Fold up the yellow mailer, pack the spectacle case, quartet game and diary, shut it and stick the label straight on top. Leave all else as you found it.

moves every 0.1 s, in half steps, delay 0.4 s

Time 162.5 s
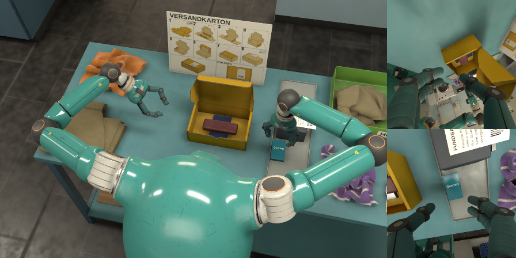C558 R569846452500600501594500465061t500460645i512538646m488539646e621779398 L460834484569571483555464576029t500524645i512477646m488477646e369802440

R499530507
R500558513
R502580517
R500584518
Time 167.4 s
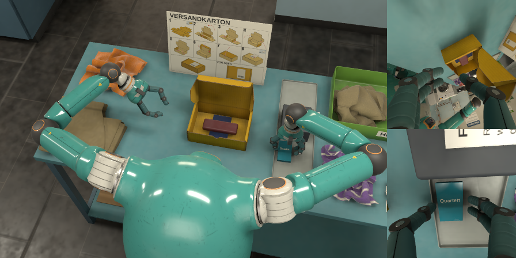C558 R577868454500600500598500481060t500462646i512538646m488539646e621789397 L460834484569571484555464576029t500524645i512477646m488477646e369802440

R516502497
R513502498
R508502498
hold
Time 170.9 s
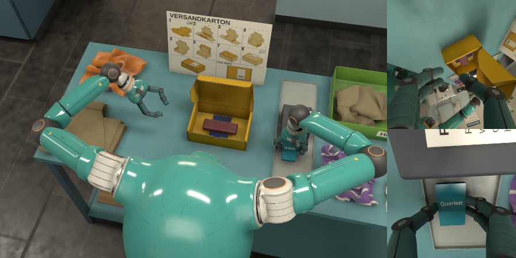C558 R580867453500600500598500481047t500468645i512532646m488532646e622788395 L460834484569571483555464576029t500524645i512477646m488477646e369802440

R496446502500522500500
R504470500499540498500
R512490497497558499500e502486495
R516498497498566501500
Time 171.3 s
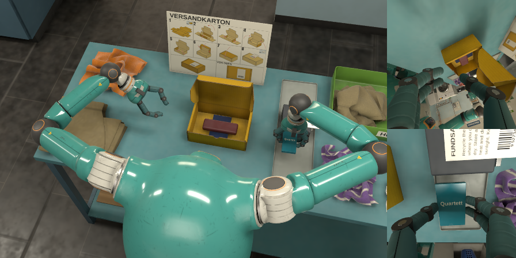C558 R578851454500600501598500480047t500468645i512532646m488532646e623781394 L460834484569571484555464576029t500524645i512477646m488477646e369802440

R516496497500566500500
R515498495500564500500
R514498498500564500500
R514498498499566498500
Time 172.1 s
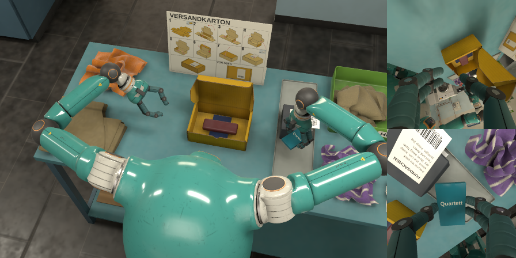C558 R583845452500600500549500413047t500468645i512532646m488532646e624776391 L460834484569571484555464576029t500524645i512477646m488477646e369802440

R459500511499536498500
R429502519499522498500
R409502524500512500500e471516569
R402502527500508500500e463516575
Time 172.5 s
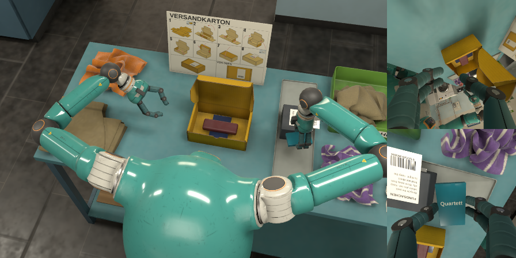C558 R586844452501600500503500400047t500468645i512532646m488532646e624776389 L460834484569571484555464576029t500524645i512477646m488477646e369802440

R402502527500508500500e456520579
R403504524500508500500e452520576
R401504525500508500500e445520575
R402500527500508500500e438516570
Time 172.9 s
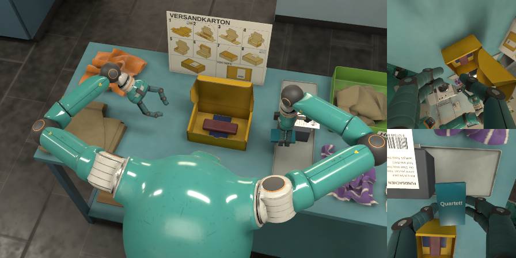C558 R569845456501600499488500401047t500468645i512532646m488532646e620779400 L460834484569571483555464576029t500524645i512477646m488477646e369802440

R403502524501508502500e434514565
R413504522501506502500
R427504519500506500500
R459500511
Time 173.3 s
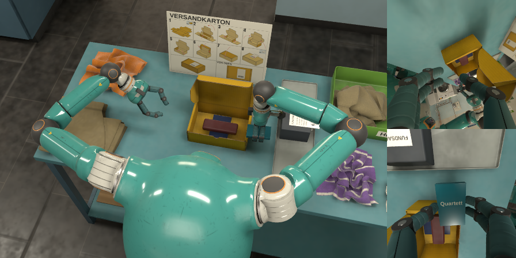C558 R547845462501600499481500402047t500468645i512532646m488532646e609783417 L460834484569571484555464576029t500524645i512477646m488477646e369802440

hold
hold
hold
hold
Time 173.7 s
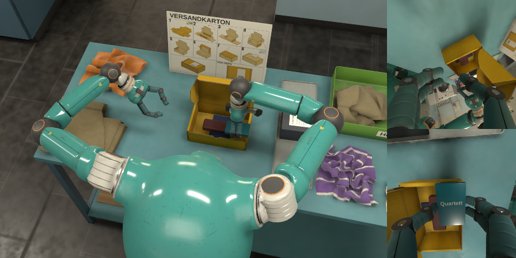C558 R529846467501600499477499403047t500468645i512532646m488532646e595786430 L460834484569571483555464576029t500524645i512477646m488477646e369802440

hold
R478506524
R456514548
R439518563
R438522565
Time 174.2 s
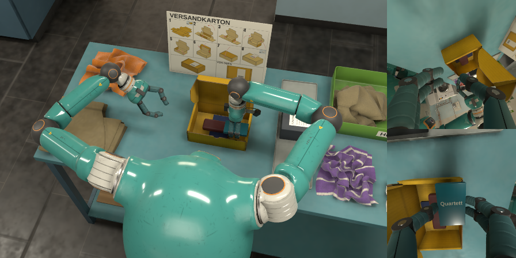C558 R529846467501600499477500403047t500468645i512532646m488532646e594786430 L460834484569571483555464576029t500524645i512477646m488477646e369802440

R456544548
R479564526
R493560508
R498538501
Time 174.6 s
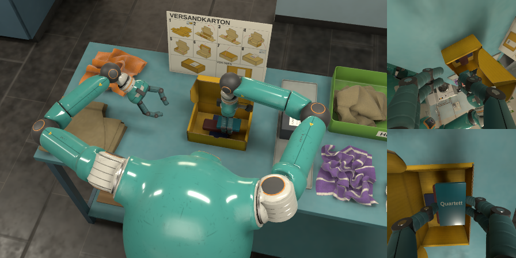C558 R521849475501600499477499403047t500468645i512532646m488532646e584788437 L460834484569571483555464576029t500524645i512477646m488477646e369802440

R500522500
R500514500
hold
hold
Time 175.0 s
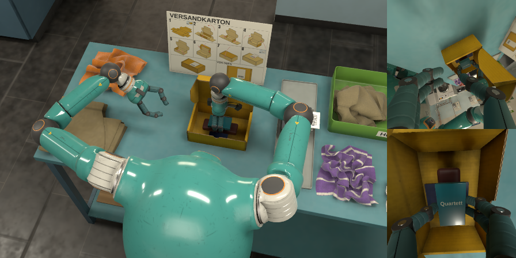C558 R515860482501600499477499403047t500468645i512532646m488532646e575794440 L460834484569571483555464576029t500524645i512477646m488477646e369802440

Rt500511498i500491499m500490498
Rt500504500i500497500m500497500
Rt500499500i500501500m500501500
Rt500498500i500502500m500502500
Rt500497500i500503500m500503500
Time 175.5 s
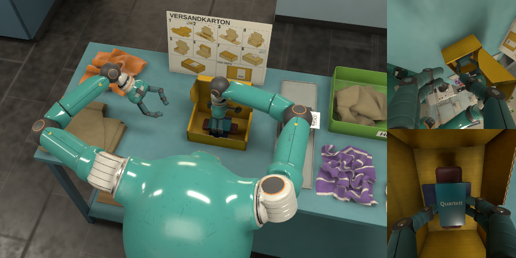C558 R515863482501600499477500403047t500468645i512532646m488532646e575796439 L460834484569571483555464576029t500524645i512477646m488477646e369802440

Rt500496500i500504500m500504500
Rt500494500i500505500m500505500
hold
Rm500503500
Rt500499500
Ri500501500
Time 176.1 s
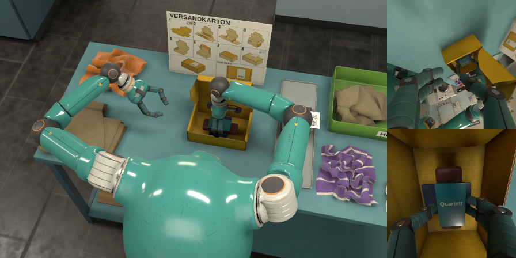C558 R515864482501600499477500403054t500464645i512535646m488535647e575796439 L460834484569571483555464576029t500524645i512477646m488477646e369802440

hold
R500496500
R500476500
R503456496
R515442480
R529438459 L504500503500502500500
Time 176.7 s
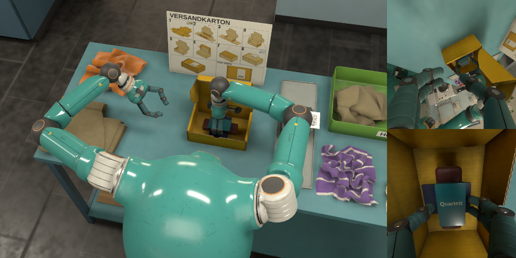C558 R515863482501600499477500403062t500460645i512539646m488539647e575796439 L460834484569571483555464576029t500524645i512477646m488477646e369802440

R548448443 L522502527502510499500
R565466437 L543502553505518496500
R583482447 L562498570505522496500
R595490459 L569492578505520496500
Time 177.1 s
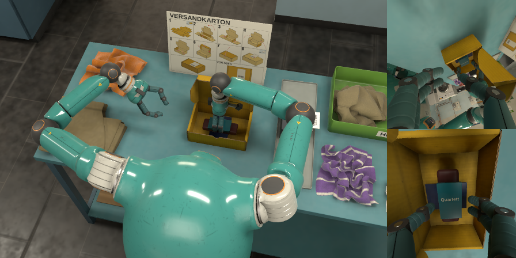C558 R516855480501600500477500403062t500460645i512539646m488539647e578791439 L460834484569571483555464576029t500524645i512477646m488477646e369802440

R598494464498500501500 L569486580505516497500
R593492471500496504500 L566482577505512497500
R580482495510482520500 L556482566504510498500
R567470519517466536500 L543486553502506499500
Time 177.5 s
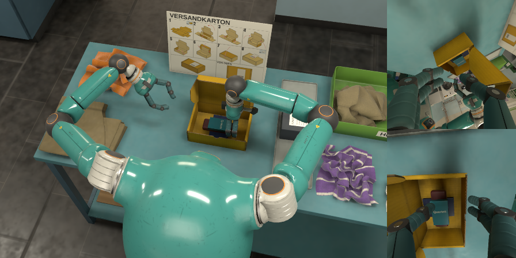C558 R530846468501600500477500403062t500460645i512539646m488539647e594786430 L468834494568569477562461568029t500524645i512477646m488477646e381806451

R559464534522456545500 L523492529
R554462543523452549500
R538464555524454546500 L498502501
R520470570525458543500
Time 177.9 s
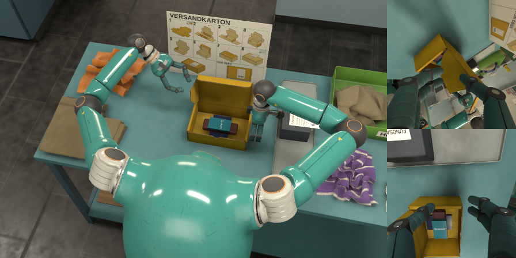C558 R550844463494600503482502402062t500460645i512539646m488539647e611784414 L482831510567568471568458560029t500524645i512477646m488477646e403803465

R499478585521462539500
R484482596519464535500
R478482593519468531500
R481486576515474526500
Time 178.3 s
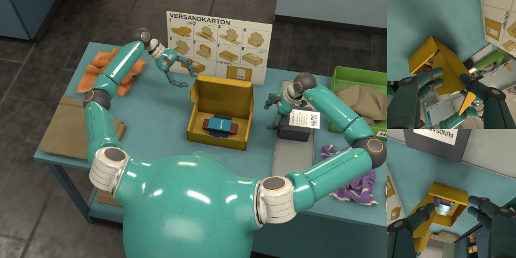C558 R560835473458590510513517402062t500460645i512539646m488539647e620785400 L485830514567568471569458559029t500524645i512477646m488477646e408801467

R490494543510486515500
R496500515
hold
R502500499
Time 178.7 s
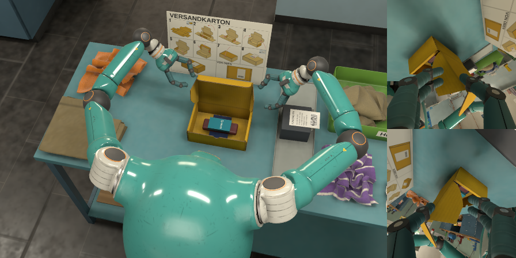C558 R557831492432573507531537413062t500460645i512539646m488539647e610794414 L485830514567568471569458559029t500524645i512477646m488477646e408802467

hold
hold
R497502499t500508500i500492500m500492500 L504500498
R493502499t500512500i500488500m500488500 L505500497502502499500
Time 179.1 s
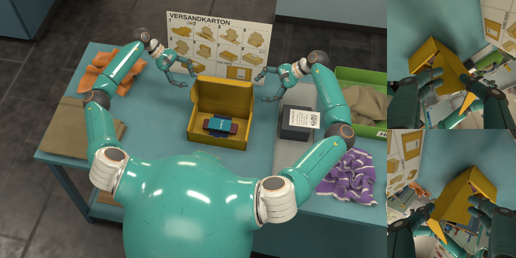C558 R556830497427568505534543416062t500460645i512539646m488539647e604795420 L485830514567568471569458559029t500524645i512477646m488477646e408801467

R490502498502500499500t500512500i500488500m500488500 L507502497
R490502498t500504500i500497500m500497500 L510502497
R490502498t500505499i500496499m500496499 L509502496503500501500
R490502498502500499500t500503500i500497500m500497500 L509502496
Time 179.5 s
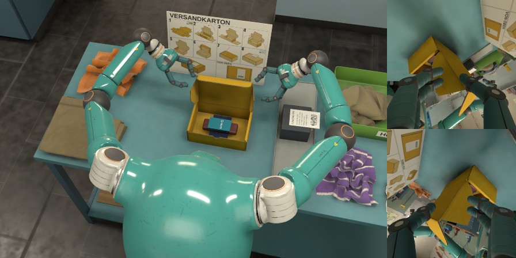C558 R555830497427568505534543416055t500463645i512536646m488536647e605795420 L485830514567568471569458559029t500524645i512477646m488477646e408802467

R489502496t500504500i500496500m500495500 L509504496
R489500496t500500501i500500501m500500501 L511502495
R488500499t500506498i500495499m500495499 L513500494
R484500499t500502500i500498500m500498500 L516500492
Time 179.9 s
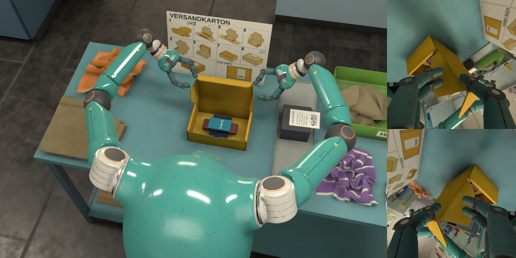C558 R553830497427568506534543417038t500472645i512527646m488527646e605796419 L487830513567569472569457558029t500524645i512477646m488477646e409802467

R479500499t500505499i500496499m500496499 L519500489
R479500497t500498501i500501500m500501500 L518498487
R479500493502500499500t500498501i500500501m500500501 L516500483502500499500
R481502483505500497500 L511502477505500497500
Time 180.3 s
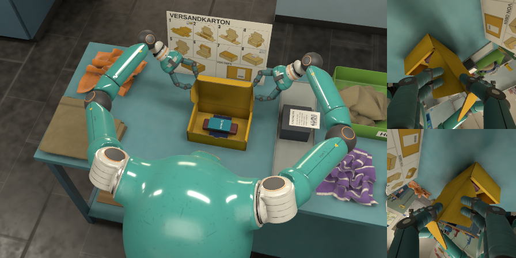C558 R551831496428569506534544417030t500477645i512524646m488524646e605796419 L490831512567569472569457558029t500524645i512477646m488477646e409802467

R483506470513500496500m500499500 L501506466515500495500
R487510460522500496500 L494510456523500493500
R487512455526500494500 L491512453525500492500m500501500
R488514457526500494500 L490514456523500493500m500501501
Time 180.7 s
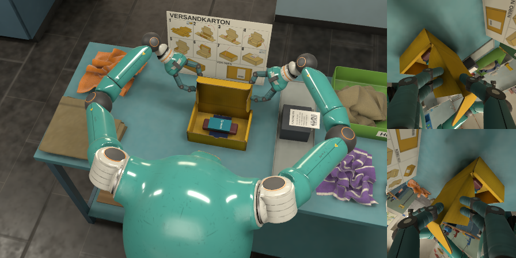C558 R546831495428569507535544417030t500476645i512523647m488524647e605796419 L494831508567569472569456557030t500524645i512477646m488477646e409803467

R490518465522500496500e528502453 L492518464522500494500
R492524470520500495500 L493522472522500494500
R493528477522500494500 L495526476523500493500
R495530480524500495500t500501499 L496530478524500495500t500499500
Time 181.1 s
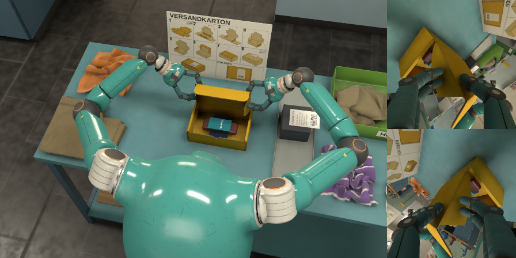C558 R543833487431570519537556426030t500476646i512523647m488523647e612798409 L492833500570570484567444549030t500524645i512477646m488477646e398808462

R496528482526500494500t500502499 L496528482526500494500
R497528484527500491500 L497528484526500494500
R496526487523500493500 L498526487523500493500t500498500
R497524490520500495500t500502500 L497524490520500495500m500501499
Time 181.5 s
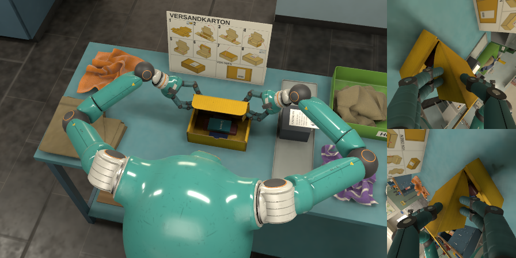C558 R541838481434568531539567437031t500475646i512523647m488523647e618799399 L491838494573568497564433538031t500525645i512477646m488477647e389812454

R498514496513500498500 L500514496512500497500
Lt500498500
Rt500502500 L500500500
Rt500502500 Lt500498500
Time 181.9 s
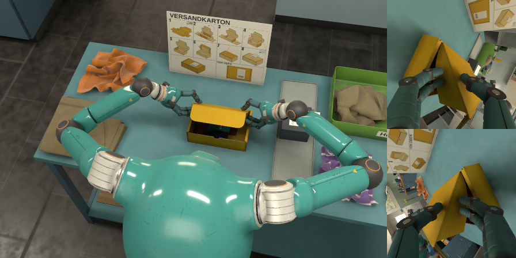C558 R541843478437564544543575450031t500475645i512523647m488523647e620802392 L490843491576564509561424524031t500525646i512477646m488477647e383816448

hold
R502498499t500498500i500504500m500503501 Lt500497499
R516486497t500488499i500513499m500513500
R529472495495502498500t500482499i500515499m500519499
R524458491480514494500t500486500i500512500m500514500
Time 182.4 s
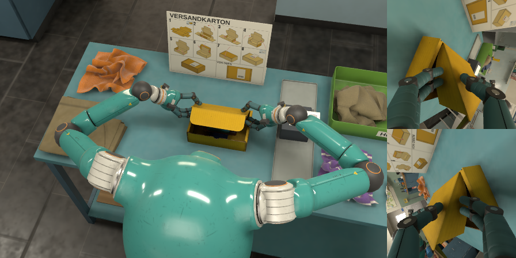C558 R541844478437563546543577453030t500476646i512523647m488523647e621803390 L490844490577563511560423522030t500525646i512477646m488477646e382818446

R514448487463528491500t500494500m500506500
R506442484453536489500 L500502500
R501442484448540489500i500501500m500499500
R502442486446540488500
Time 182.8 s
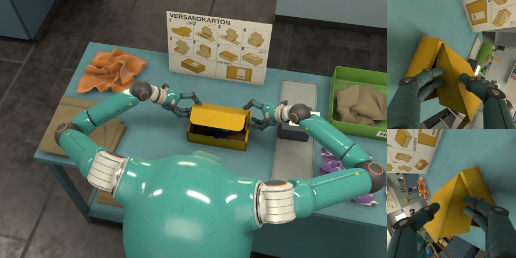C558 R544841477438564545543576452050t500466645i512533647m488534647e622800388 L490844490577563511560423522030t500525646i512477646m488477646e382818446

R498444487446540488500 Lt500497499
R476456492446540488500
R447474497446540488500
R421490502446540488500
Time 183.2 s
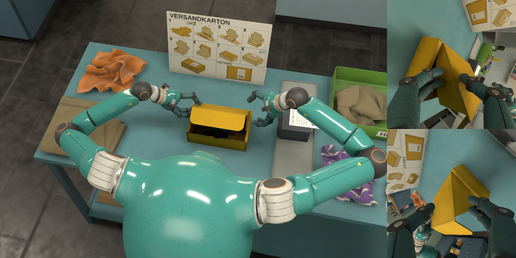C558 R546830474454581535531552421063t500460645i512539647m488540647e622788396 L490844490577563511560423522030t500525646i512477646m488477646e382818446

R404502508447540488500
R400510513455534490500
R398514514465526492500 Lm500500501
R411518514480514496500 Lt500496499
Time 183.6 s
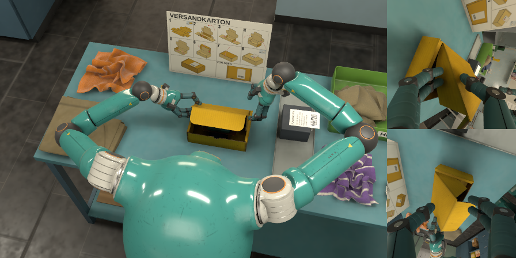C558 R541821471468594511506513401062t500460645i512539647m488540647e612779413 L490844490577563511560423522030t500524645i512477646m488477646e382818446

R427518515
R459512511
hold
hold
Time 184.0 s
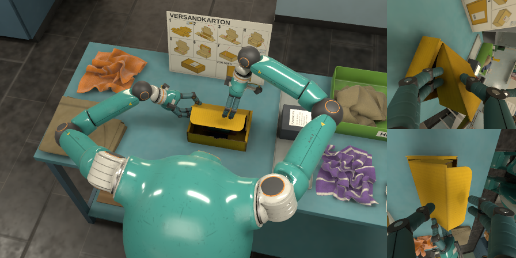C558 R520822473475596485480480404062t500460645i512539647m488540647e591778433 L490844490577563511560423522030t500525645i512477646m488477646e382818446

Lm500501499
R500500500500502500500
hold
hold
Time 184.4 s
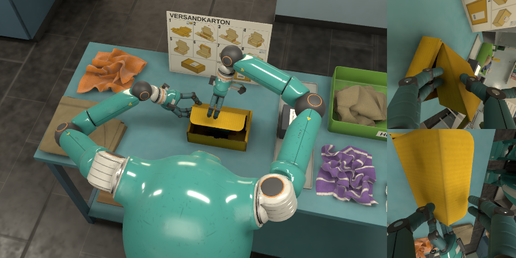C558 R510825475476595483478477405062t500460645i512539647m488540647e582779438 L490844490577563511560423522030t500524645i512477646m488477647e382818446

R500520500 Lt500499500i500497501m500498500
R498540501 Lt500500499
R497542499503502501500 L496500502t500501500i500497500m500497500
R499532498506502499500 L492498506
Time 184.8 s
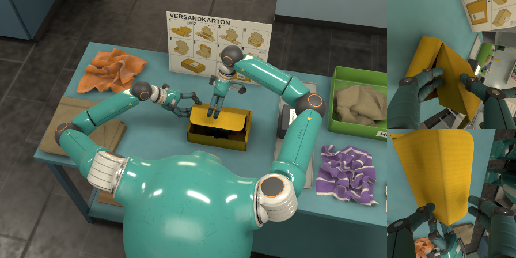C558 R510825475475595483477477405062t500460645i512539647m488540647e582779438 L490844490577563511560423522030t500524645i512477646m488477647e382818446

R500526496510500497500 L479492517501504502500
R499524494513500496500 L478488533501508506500
R499520494516500497500 L509492556500520513500t500501500
R499520494516500497500 L546498573501532520500m500501500
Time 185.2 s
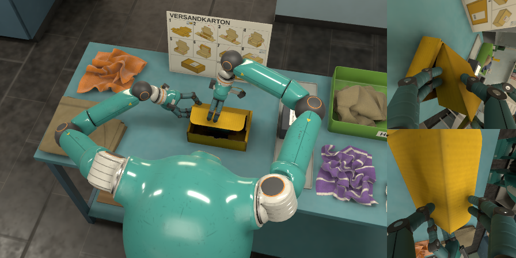C558 R510831475475595484477478405062t500460645i512539647m488540647e583783438 L490844491577563511560423522034t500526645i512475647m488474647e382818446

R501520497514500498500i500498500 L564498578500536522500
R502520499513500496500t500500501 L566502573501534524500t500501500
R502520504513500496500 L564518549501530521500
R503520505512500497500 L566540526502526517500
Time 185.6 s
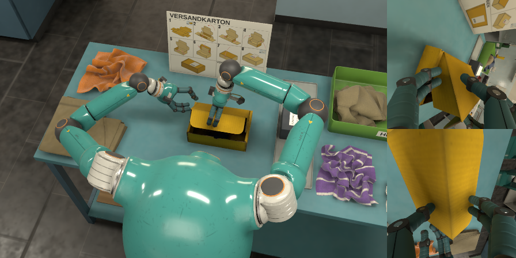C558 R509836474477597493476488404063t500460645i512540647m488540647e585784436 L488843498574567505566426517035t500526645i512474647m488473647e386814450

R504520509510500497500 L568560507502520514500
R503520512508500498500i500497500 L568568494502518513500
R504518513 L554560483501514511500
R505514515498500501500 L538544477502510508500
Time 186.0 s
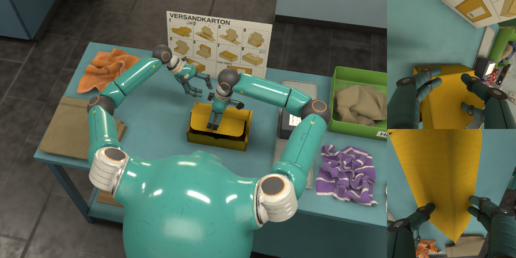C558 R509840474480598504477500403063t500460646i512540647m488540647e587785435 L502844512561578487579438498036t500527646i512474647m488474647e414807467

R505514515i500496500 L516524477
R504516513i500496499 L500508478
R502518508508500498500t500500499i500495499 L496502487
R500520500515502495500m500498499
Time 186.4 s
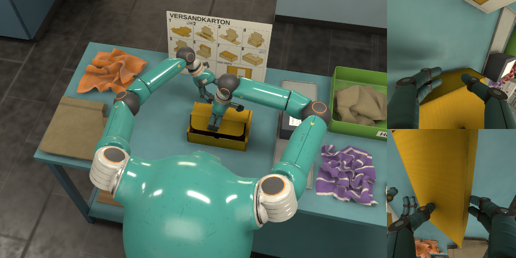C558 R510843476481598510477505403063t500460646i512541647m488540647e587786435 L516858510551583478583446485036t500527646i512474647m488474647e434808469

R501520493517502494500
R500518491516500497500m500498500
R499516489513500496500i500496500
R499514489510500497500e504498498 Lm500499500
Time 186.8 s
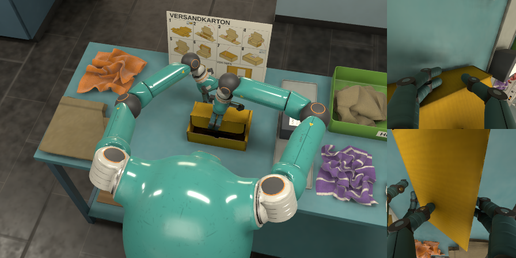C558 R510846478481598511477506403063t500460646i512540646m488540647e587788435 L517861506549584478583447483036t500527646i512474647m488474647e434809468

R499510489498500501500t500502501
R500506491487500502500t500502501
R499506489482500504500t500507500i500496500m500497500
R498506487478500506500t500510499
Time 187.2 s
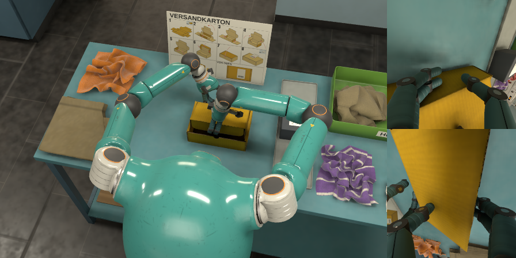C558 R510849476484596523477519405064t500458645i512539646m488539646e588789434 L517861506549584478583447483036t500527646i512474647m488474647e434810468

R497506484476500505500i500495500m500495499
R496508482476500505500t500511499i500494499m500494499
R497510484476500505500i500493499
R498512486474500506500t500513499m500493499 L500500500
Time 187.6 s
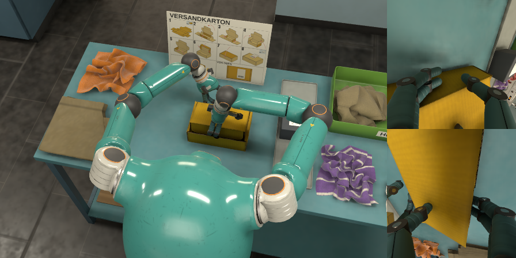C558 R509850474483597518476514404067t500454646i512539646m488539647e588789434 L517861506549584478583447483036t500527646i512474647m488474647e434810468

R497510488477500507500t500512499i500493499m500493499
R497508488482500504500t500498501i500505501m500505501
R497510490486500502500t500494501
R497510490490500503500t500492502
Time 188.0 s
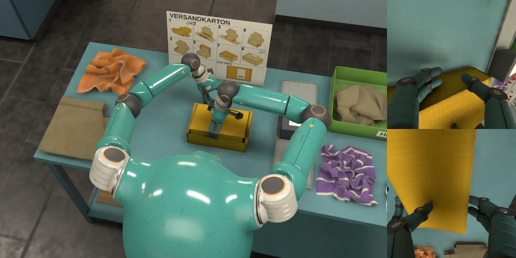C558 R509851471479598504476499403062t500458645i512537646m488537646e587790435 L517861506549584478583447483036t500527646i512474647m488474647e434810468

Rt500494501
hold
R499508498
R500508500496500500500
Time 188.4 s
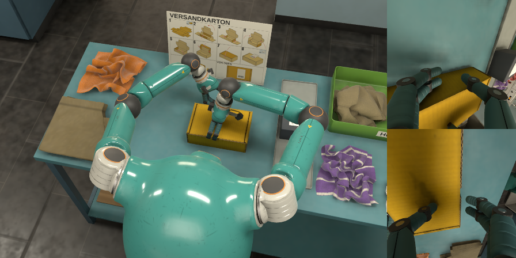C558 R508853468476597491477485404056t500463645i512536646m488536647e586792435 L517861506549584478583447483036t500527646i512474647m488474647e434810468

hold
hold
hold
hold
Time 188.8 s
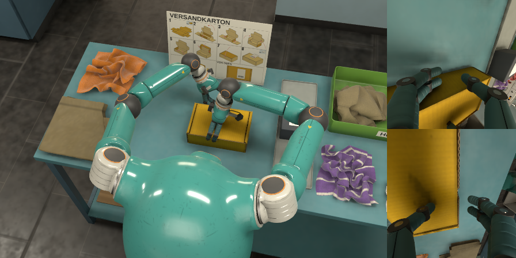C558 R508852468476597490477484404062t500460645i512539647m488539647e586792435 L518861505549584478583447483036t500527646i512474647m488474647e434810468

hold
L499498503
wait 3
R500492500t500506501i500492500m500492500 L503496510
R504476498498498501500t500512500i500488500m500488500 L504486518
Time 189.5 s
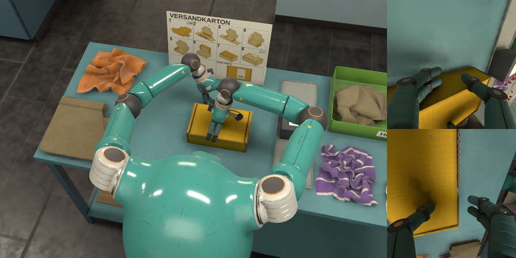C558 R508852468476596489476484404062t500460645i512539647m488539647e586792435 L517861506549584478583447483036t500527646i512474647m488474647e434810468

R526464499505492502500i500488500m500488500 L493462517
R551464495512482501500t500502499i500499499m500498499 L480444510501500502500
R579470493518472500500t500505499i500495499m500495499 L466440499505500511500
R600476492522466500500t500504500i500496500m500496500 L456448483509500522500
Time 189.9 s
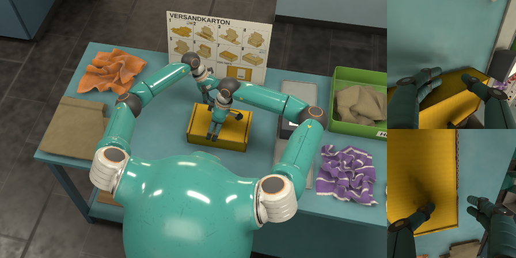C558 R508851468476596489477483404056t500462646i512535647m488535647e586792435 L518860507549584478583447483036t500527646i512474647m488474647e434809468

R609478492524464499500 L449464469515500535500e464470508
R609478492525462501500t500503500i500498500m500498500 L443480456520502546500
R609480492527462500500t500509498i500494499m500493499 L441486451522502550500
R610482494527462500500t500503499i500498499m500497499 L442486453521500548500
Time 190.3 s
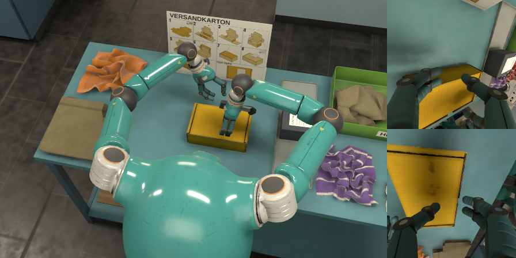C558 R522844467477597496493494400039t500471645i512527646m488527646e595787430 L512848508544588481586453482036t500527646i512474647m488474647e431803471

R612492502529458500500t500499500i500501500m500501500 L457492465515500535500
R612500506533452500500t500496501 L478498482508500521500
R613504508533450500500i500502501e537482407 L492500493
R613504510533452500500e528480415
